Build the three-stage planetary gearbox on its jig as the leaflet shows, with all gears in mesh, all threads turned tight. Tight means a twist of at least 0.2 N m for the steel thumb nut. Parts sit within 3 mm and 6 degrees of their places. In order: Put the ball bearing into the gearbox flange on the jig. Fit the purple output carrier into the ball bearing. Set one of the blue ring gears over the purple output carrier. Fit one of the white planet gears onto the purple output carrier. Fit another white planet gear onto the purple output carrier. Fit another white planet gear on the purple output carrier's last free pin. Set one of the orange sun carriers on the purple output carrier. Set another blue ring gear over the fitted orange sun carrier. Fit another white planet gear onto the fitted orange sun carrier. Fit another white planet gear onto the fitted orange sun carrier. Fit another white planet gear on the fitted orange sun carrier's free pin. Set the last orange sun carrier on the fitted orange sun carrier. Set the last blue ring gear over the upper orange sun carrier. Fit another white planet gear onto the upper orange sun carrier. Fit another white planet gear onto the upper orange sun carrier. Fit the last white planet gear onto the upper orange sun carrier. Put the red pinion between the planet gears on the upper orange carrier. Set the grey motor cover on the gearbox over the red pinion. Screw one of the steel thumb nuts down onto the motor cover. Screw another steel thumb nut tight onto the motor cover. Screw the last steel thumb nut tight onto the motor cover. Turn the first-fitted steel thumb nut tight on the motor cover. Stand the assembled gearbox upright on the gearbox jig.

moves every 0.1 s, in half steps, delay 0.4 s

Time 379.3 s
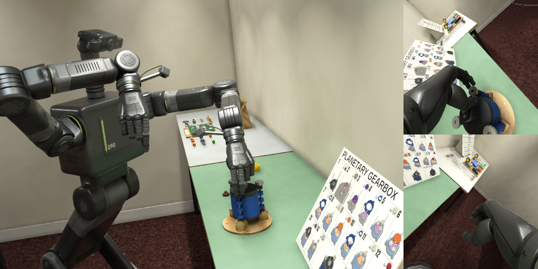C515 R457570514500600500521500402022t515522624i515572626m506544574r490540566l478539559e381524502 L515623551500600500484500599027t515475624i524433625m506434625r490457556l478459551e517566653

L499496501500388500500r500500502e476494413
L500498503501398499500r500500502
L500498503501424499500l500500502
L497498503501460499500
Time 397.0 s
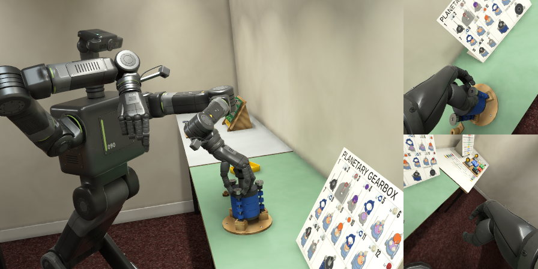C515 R457570514500600500521500402022t515522624i515572626m506544574r490540566l478539559e381524502 L515623551500600500405500530027t515475625i524432625m507433625r490460566l478461559e513569635

L500498503500516500500t500500499i500505500
L500498503500524500500i500503500
L500498503500546500500t500492499i499501499m500502499
L499498504500568500500t500487498i499502499m500504499r500500497l500500498
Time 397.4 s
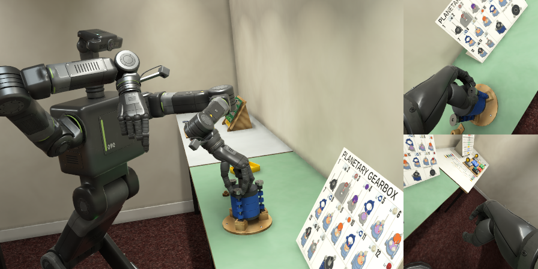C515 R457570514500600500521500402022t515522624i515572626m506544574r490540566l478539559e381524502 L515623551500600500406500534021t515472625i524437625m507435625r490460566l479461559e513568636

L499498504500590500500t500489498e515502562
L500498503499602501500i500504499m500504499r500500497l500500497e513494562
L503498503497600500500t499490497i499505498m500505498r500500497
L501496501497590500500t499489497i499506498m500506498r500500497l501499498
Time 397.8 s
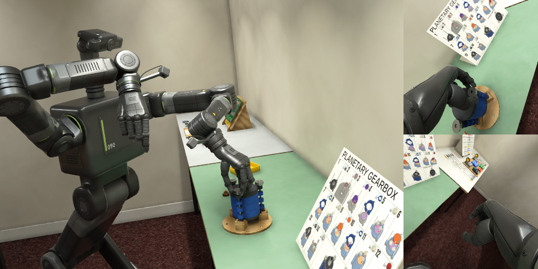C515 R457570514500600500521500402022t515522624i515572626m506544574r490540566l478539559e381524502 L515623551500600500416500555020t516472624i524438625m506436625r490460566l479461559e514568640

L501496501497584500500t498488497r500500497l501499498
L501496501497582500500r500500497l501499498
L501496501497582500500l500500498e498526482
L500498500500584500500r500499497l500500498
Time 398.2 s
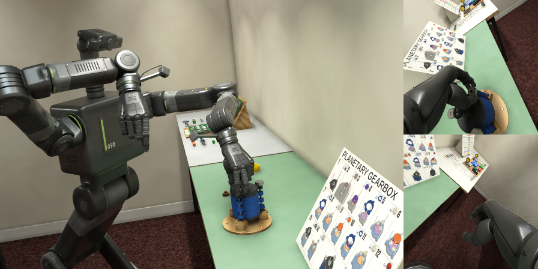C515 R457570514500600500521500402022t515522624i515572626m506544574r490540566l478539559e381524502 L515623551500600501469499595018t517471625i524438625m506436625r490460562l479461556e517568651

L500498500500592500500e488524444
L500496500499600501500l500499498
L500498500499606501500
L497498500499610501500t497489497r499499499
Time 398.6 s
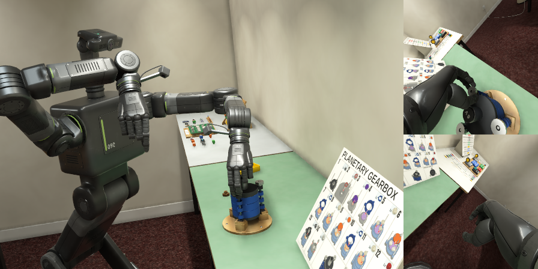C515 R457570514500600500521500402022t515522624i515572626m506544574r490540566l478539559e381524502 L515623551500600500525500597018t517470625i524438625m506436625r490460559l479460553e517573652

L496498502500602500500
L496498502500588500500
L494498500500568500500r500498499
L494496500501540501500
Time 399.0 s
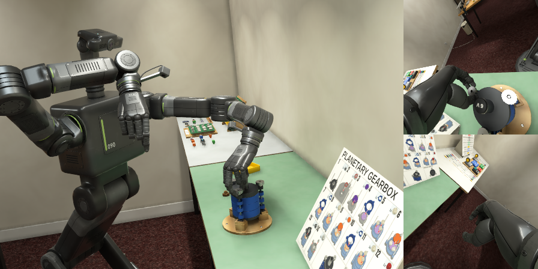C515 R457570514500600500521500402022t515522624i515572626m506544574r490540566l478539559e381524502 L515623551500600500581500559018t517470625i524438625m506436625r490459557l479459551e513577638

hold
hold
hold
hold
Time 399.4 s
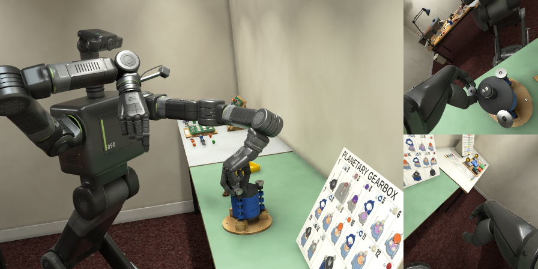C515 R457570514500600500521500402022t515522624i515572626m506544574r490540566l478539559e381524502 L515623551500600499600500508018t516470625i524438625m506436625r490457556l478459551e502575616

Lt496489497i499505499l500499500
L494498500500496500500t497493498i500503499m500504499
L494498500500482500500t499498500i500501500m500501500l500501500
L497498500500462500500t500501500i500499500m500499500l500501500e544504561
L497498500500436500500t500501500i500498500m500498500
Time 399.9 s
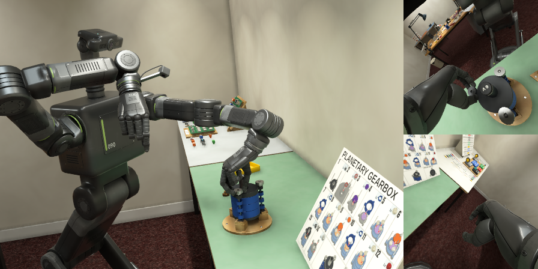C515 R457570514500600500521500402022t515522624i515572626m506544574r490540566l478539559e381524502 L515623551500600500600500505018t516470625i524438625m506436625r490457556l478459551e498574611

L497498503500414500500t500501500i499498500m500497500
L499496504499400501500t500502500i499498500m500497500
L499496504497392500500i500497500e543498617
L497496503497394500500e532474600
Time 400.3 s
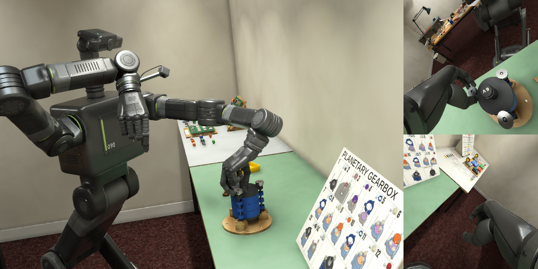C515 R457570514500600500521500402022t515522624i515572626m506544574r490540566l478539559e381524502 L515623551500600500599500517021t516472625i524437626m506436625r490456556l478459551e503575617

L497496503497402500500r500501502l501500501
L499498501499412501500l501501502e511454549
L499498501499416501500t501501499
L499496501497420500500r500500502
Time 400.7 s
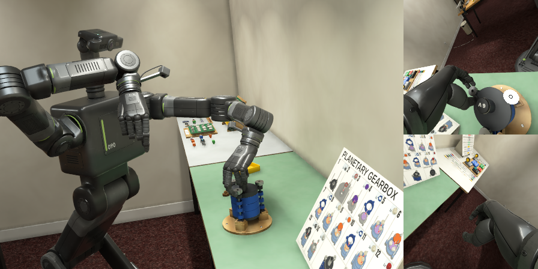C515 R457570514500600500521500402022t515522624i515572626m506544574r490540566l478539559e381524502 L515624551501600501568499573026t516474625i523434626m506433625r490456556l478459551e514576640

L499496501499422499500r500501502l500500501e499470504
L499498501500418500500r500502503l500500503e500510494
L499498501500410500500t500499500r500501504l500501504e498540476
L501498501500402500500r500501505
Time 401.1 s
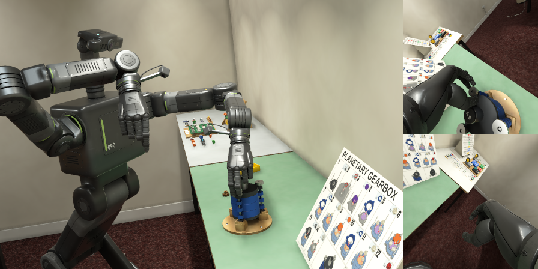C515 R457570514500600500521500402022t515522624i515572626m506544574r490540566l478539559e381524502 L515624551500600501511499599027t515475625i524433626m506432625r490457558l478460553e517567652

L501496501500392500500t499499500i500499500r500501504l501501504
L500498500500388500500r500501503l501500502
L500498500500392500500l501500502
L500498503501412499500r500500501
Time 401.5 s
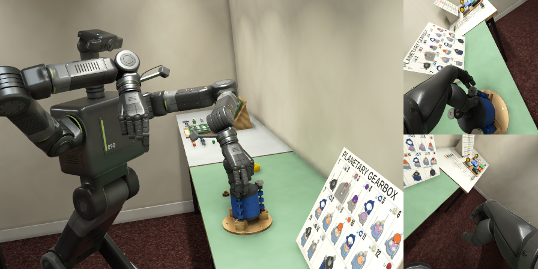C515 R457570514500600500521500402022t515522624i515572626m506544574r490540566l478539559e381524502 L515624551500600501455499589027t516475624i524433626m506432625r490459561l478460555e517567651

L499498504501450499500l500500501e482496452
L499498504501482499500
hold
hold
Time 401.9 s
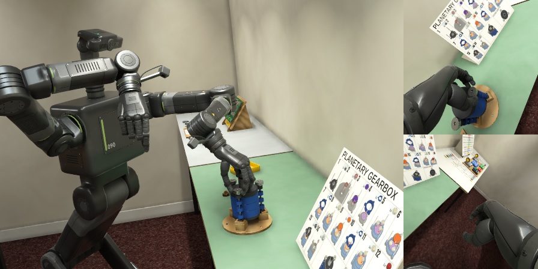C515 R457570514500600500521500402022t515522624i515572626m506544574r490540566l478539559e381524502 L515623551499600499407500536027t515474624i524432626m506432625r490460565l479461559e513569637

L499498501501502501500i500502500m500501500
L499498501501504501500t500496500i500506500m500505500
L499498501500506500500
L500498503500510500500i500506500m500505500
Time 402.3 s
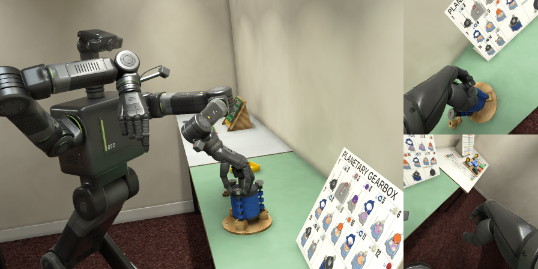C515 R457570514500600500521500402022t515522624i515572626m506544574r490540566l478539559e381524502 L515623551500600500401500514027t515474624i524432626m506432625r490460566l479461560e511568631

L500498503500516500500t500501500i500506500m501500500
L500498503499524501500t500498499i499502499m500501499
L500498503499546501500t500493499i499503499m500503499r500500499l500500499
L499498504500568500500t501488497i499504498m500505498r500500497l501500497
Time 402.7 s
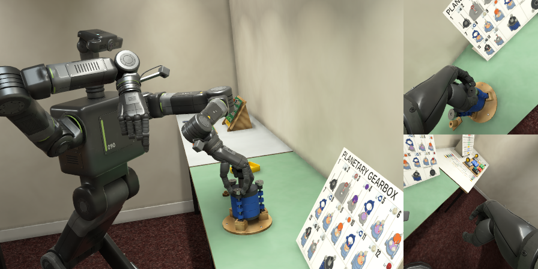C515 R457570514500600500521500402022t515522624i515572626m506544574r490540566l478539559e381524502 L515623551500600500401500516022t515473624i524436626m506435626r490460566l479461560e511568631

L499498504499586499500t500490498m500504499e520500566
L500498503497598500500r500500497l501499497
L500498503499598501500t499490497i499505498m500505498r500500497l501500497
L500498503499594501500t499489497e508498547
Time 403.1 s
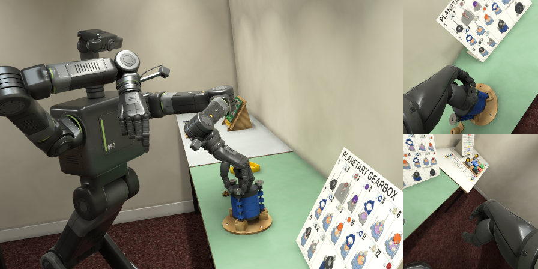C515 R457570514500600500521500402022t515522624i515572626m506544574r490540566l478539559e381524502 L515623551499600500406499535020t515473624i524438626m506436625r490460566l479461560e513569636

L501498501497590500500r500500497l500500498
L501496501497586500500r500500497l500500498
L500498503497584500500l500500498
L501496501500586500500
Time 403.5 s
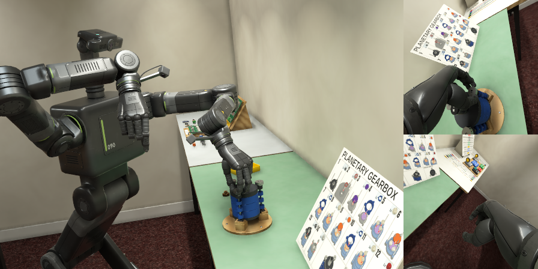C515 R457570514500600500521500402022t515522624i515572626m506544574r490540566l478539559e381524502 L515623551500600501445499584019t516471624i524439625m506437625r490460562l479461556e517569649

L500496500500588500500i499505499r500499498l500499499
L500498500499594501500
L499498501499600501500
L499498501499596501500t497489497r499499499l500499499
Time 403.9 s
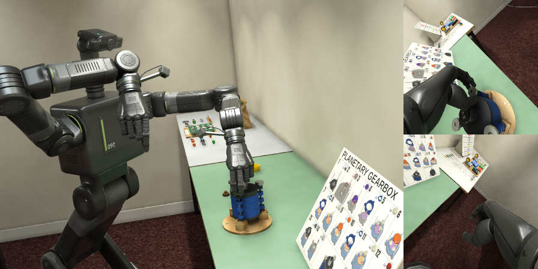C515 R457570514500600500521500402022t515522624i515572626m506544574r490540566l478539559e381524502 L515624551500600501503499600018t516471624i524439625m506437625r491460559l479461553e517572653

L499496501499586501500
L496496502499558501500
L496496502r500498499l500499499
hold
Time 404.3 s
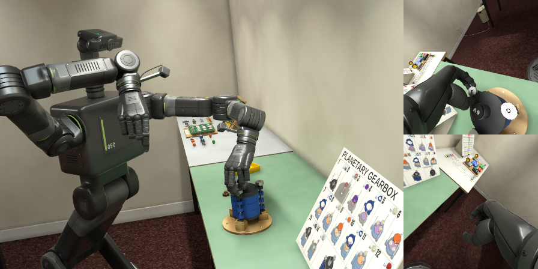C515 R457570514500600500521500402022t515522624i515572626m506544574r490540566l478539559e381524502 L515623551500600501555499584018t517471624i524439625m506437625r491459557l479460552e515578642

hold
L497496500500486500500t499494498i499503499m500503499
L499498499500464500500t500499500i500501500m500501500r500501500
L500498500500432500500t500501500i500499500m500499500e527498570
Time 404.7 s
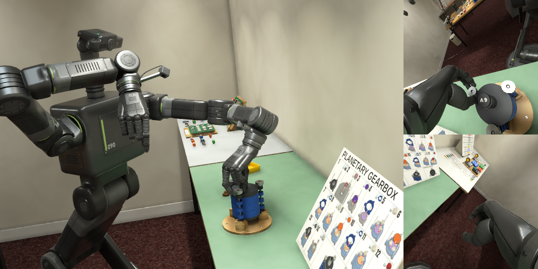C515 R457570514500600500521500402022t515522624i515572626m506544574r490540566l478539559e381524502 L515624551500600500588500547018t516471624i524439625m506437625r490458556l478459551e510578630

L500498503500406500500i500498500m500498500
L499498504500400500500t500501500i500498500m500497500e526474589
L497496503499406501500t500502500i500498500m500497500
L499498501499412501500t502503500i500498500e511454544
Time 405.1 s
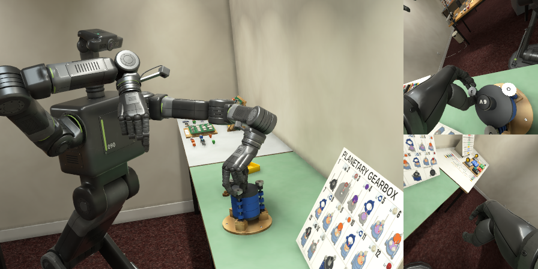C515 R457570514500600500521500402022t515522624i515572626m506544574r490540566l478539559e381524502 L515624551500600500583500556020t515472624i524439625m506437625r490457556l478458550e511579633

L497498503499416501500
L499498504500418500500e502478513
L499498501500416500500t500499500i500497500r500501502l501502502e498512496
L500498500500408500500t499498500m500499500r500501506l501502505
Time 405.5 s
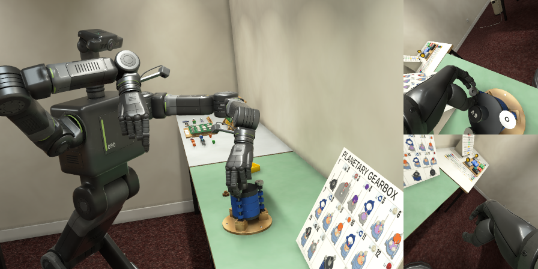C515 R457570514500600500521500402022t515522624i515572626m506544574r490540566l478539559e381524502 L515623551500600501533499594024t514474624i524436626m506434625r490458556l478458550e516575649

L500498500500402500500r500501505
L500496500499394499500l499499504
L501498501499388499500r500499504l500501504
L501498501501390499500l500501504
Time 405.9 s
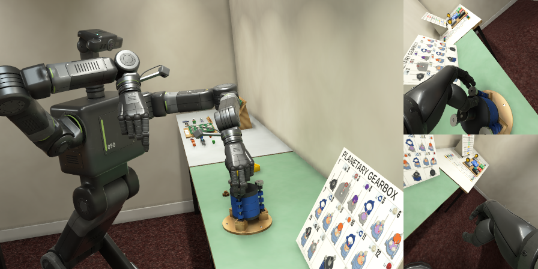C515 R457570514500600500521500402022t515522624i515572626m506544574r490540566l478539559e381524502 L515623551500600501483499599027t516476624i524434626m506433625r490458556l478458550e517570653

L501498501501404499500l501501503
L499496501501440499500r500500502
L499498504501474499500
Lr500501501
